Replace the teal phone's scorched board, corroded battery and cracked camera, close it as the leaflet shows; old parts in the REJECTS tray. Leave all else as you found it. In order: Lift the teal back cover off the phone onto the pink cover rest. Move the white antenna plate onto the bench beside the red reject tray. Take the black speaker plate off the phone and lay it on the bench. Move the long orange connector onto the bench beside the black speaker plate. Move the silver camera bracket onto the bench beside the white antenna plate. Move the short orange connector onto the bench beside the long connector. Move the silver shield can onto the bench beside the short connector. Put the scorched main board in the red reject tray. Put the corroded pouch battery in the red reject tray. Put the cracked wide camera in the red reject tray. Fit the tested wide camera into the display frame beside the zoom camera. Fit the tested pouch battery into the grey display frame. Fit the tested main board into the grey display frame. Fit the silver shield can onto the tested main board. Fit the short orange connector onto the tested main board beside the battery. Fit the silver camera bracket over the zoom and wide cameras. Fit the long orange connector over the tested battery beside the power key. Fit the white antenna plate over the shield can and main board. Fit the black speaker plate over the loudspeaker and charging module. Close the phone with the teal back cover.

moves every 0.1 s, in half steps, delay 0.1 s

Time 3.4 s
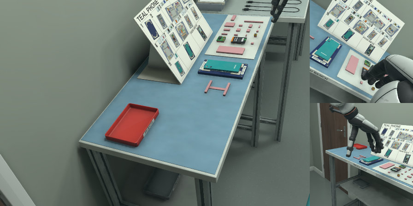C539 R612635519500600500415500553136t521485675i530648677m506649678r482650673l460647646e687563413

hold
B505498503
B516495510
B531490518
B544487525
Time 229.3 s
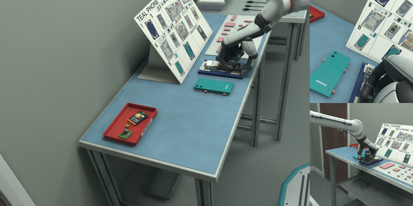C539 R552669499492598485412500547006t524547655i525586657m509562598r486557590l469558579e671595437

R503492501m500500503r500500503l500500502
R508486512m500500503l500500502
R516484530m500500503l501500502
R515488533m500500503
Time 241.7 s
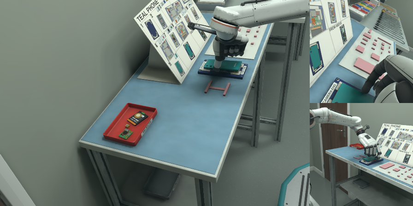C539 R540668511484598508545500589031t522531659i523602661m509564590r485561580l469559573e640596451

R502510499
R502514499
R503516501
R502516504
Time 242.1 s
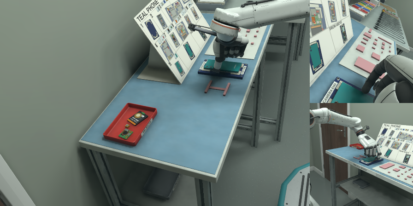C539 R540668511484598508545500590031t523531659i523602661m509564590r485561580l469559573e640596451

R500516500
R498516496
R500520496
R502522499
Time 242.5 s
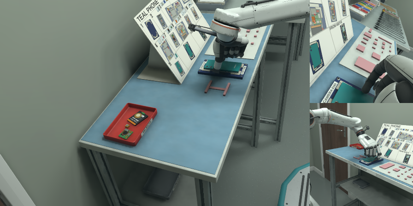C539 R540668511484598508545500589031t522531658i523602660m509564590r485561580l469559573e640596451

R503524501
R502528499
hold
hold
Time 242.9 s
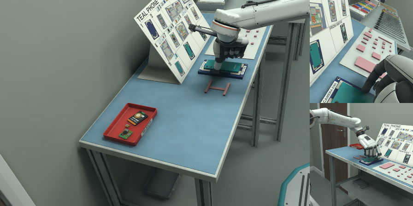C539 R540669511483598508544500590032t523530658i523602660m509564590r485561580l469559573e640596451

R500516500
R500504500
R502498499
R502494499
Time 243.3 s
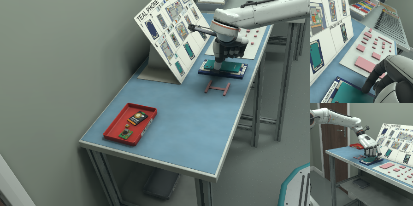C539 R540668511484598508545500590031t523531659i523602661m509564590r485561580l469559573e640596451

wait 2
Rt501506498i501494498
R503494501t500502499i500498499
R501490502t500499501i500500501
R500486500t498499502i499502503
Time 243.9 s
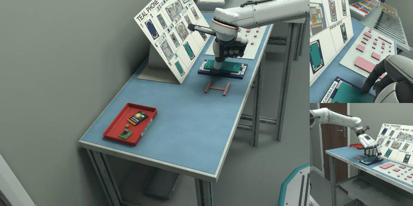C539 R540668511484598508545500590031t522531659i523602661m509564590r485561580l469559573e640596451

R502482499
R504480500t500498503i500501501m500498506r500499502l501498503
R503484501t500498501i500501499m500499508r500497509l500498504
Ri500501499m500500508r500499507l501497508
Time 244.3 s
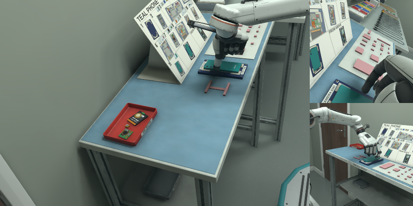C539 R540664511484598508545500589033t521529662i522604664m509563593r485560581l469558574e640596451

Rt500499499m499500508r500499504l501499504
Rm499499507r500500503
R502498499t500497504i499503505m500499506r500500503l500500502
R502486499t500494511i499508515r500500503
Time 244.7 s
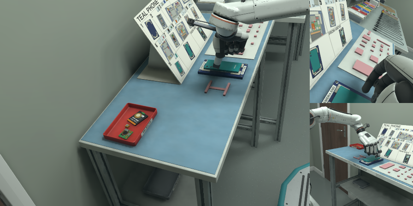C539 R540664511484598508545500589034t522528662i522605663m508562603r486558588l469557579e640596451

R504472498t496490514i500511514r500500503l500500502
R513458490t497492510m500500501r500500503l501500502
R524448476t500495504l501500502
R538444463i500501500r500499502
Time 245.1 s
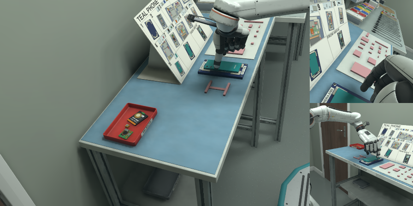C539 R542657509484598508545500589051t519517676i522617678m509562605r486558592l469556583e643595450

R549446452t503498500l501499502
R553446448
R553446448
R550452454
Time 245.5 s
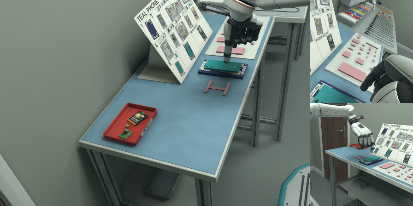C539 R552645499483598508545500590053t522516676i522617678m509562606r486557594l470555585e655594447

R541460460
R529470472
R520480480
R511490491
